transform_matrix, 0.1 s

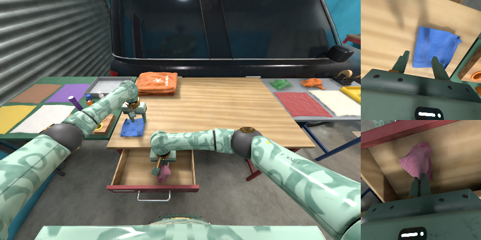R 374 79 790, 0 3 -100, 0 100 3, 4. L 590 238 875, 0 4 -100, 0 100 4, 57. Base. Head 0 49. Camera 136 0 1396, 66 0 -75, 0 -100 0
right matrix: -1.000 0.002 0.004 0.374 0.002 1.000 0.028 0.079 -0.004 0.028 -1.000 0.790; gripper: 0.004
left matrix: -1.000 -0.004 0.004 0.590 -0.004 0.999 0.039 0.238 -0.004 0.039 -0.999 0.875; gripper: 0.057
base: 0.000 0.000 0.000
head: 0.000 0.850

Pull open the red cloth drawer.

right matrix: -1.000 -0.003 0.004 0.373 -0.002 0.999 0.036 0.068 -0.004 0.036 -0.999 0.781; gripper: 0.001
head: 0.000 0.848
